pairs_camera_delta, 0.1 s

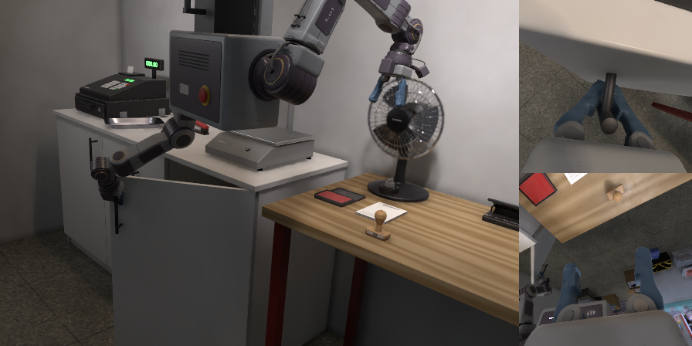R 329 -189 1191, -25 95 16, 57 28 -78, 72. L -494 98 1610, 8 63 77, 97 13 -20, 0. Base. Camera 866, 6 -95 -29

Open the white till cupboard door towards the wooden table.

R: position x=+0 y=+0 z=+0 | L: position x=-3 y=+20 z=-66 rotation rx=+0.3 ry=-7.9 rz=-2.5 | base forward=+0 left=+0 turn_left=+0.0
